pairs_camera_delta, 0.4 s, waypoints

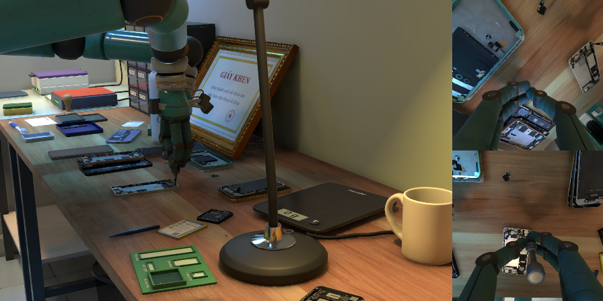R -104 20 1271, 3 97 24, 51 19 -84, 3, tips 0 -9 145, 12 9 146, -12 13 145. L -129 6 1426, -17 98 1, -34 -5 -94, 0, tips 0 6 145, 12 -4 146, -12 -3 146. Base. Camera 391, -2 -97 -25

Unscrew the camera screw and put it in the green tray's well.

R: position x=+0 y=-6 z=-1 rotation rx=-0.1 ry=-0.3 rz=+0.0 grip=-3 thumb thumb_x=+0 thumb_y=+16 thumb_z=-8 index index_x=+0 index_y=-7 index_z=-2 middle middle_x=+0 middle_y=-19 middle_z=-8 | L: position x=+0 y=+0 z=+1 rotation rx=-0.3 ry=-0.2 rz=+0.2 thumb thumb_x=+0 thumb_y=-2 thumb_z=-1 index index_x=+0 index_y=+2 index_z=-1 middle middle_x=+0 middle_y=+2 middle_z=+0 | base forward=-1 left=+0 turn_left=+0.0
